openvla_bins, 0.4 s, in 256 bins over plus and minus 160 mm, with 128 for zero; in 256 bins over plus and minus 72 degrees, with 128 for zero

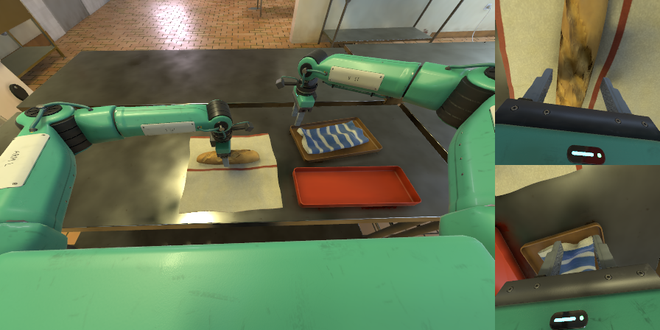R 200 -192 704, -1 56 83, -6 -83 56, 48. L -83 -40 682, 0 49 87, 5 87 -49, 76. Base. Camera 583, 0 -57 -82

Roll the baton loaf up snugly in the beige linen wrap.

111 131 135 128 128 128 111 101 95 118 126 128 128 145 128 128 128
